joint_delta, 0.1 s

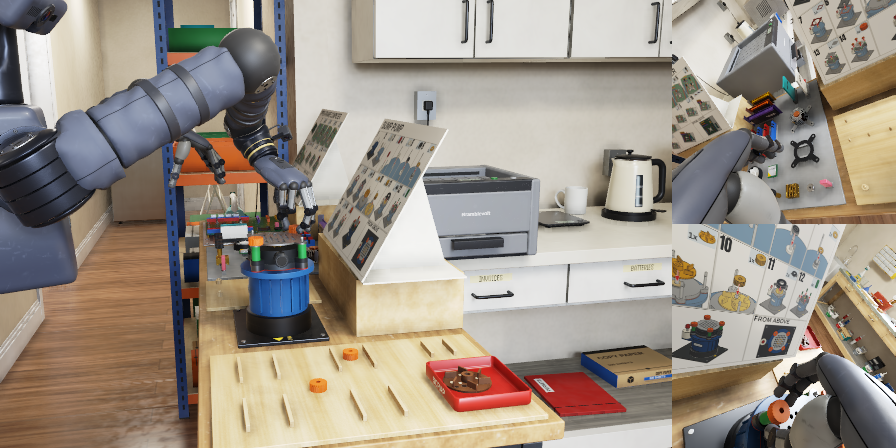R joints 119 4 -118 88 97 -100 143, 528 -55 191, 1 -4 -100, 36 -93 4, 28, tips 16 25 124, 24 70 126, 6 67 125, -10 43 56, -22 41 51. L joints 66 71 -42 126 70 -91 47, 471 306 240, 0 0 -100, -100 0 0, 96, tips 15 12 123, 21 -106 124, 4 -106 125, -13 -107 122, -28 -104 102. Torso joints 636. Base. Camera -62 -1149 446, 52 83 -20, 85 -53 -1

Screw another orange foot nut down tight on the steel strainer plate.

R522580512639364611332502t499499500i500500500m500502500r500498506l501498505 L501499500500499499501500 B500500500
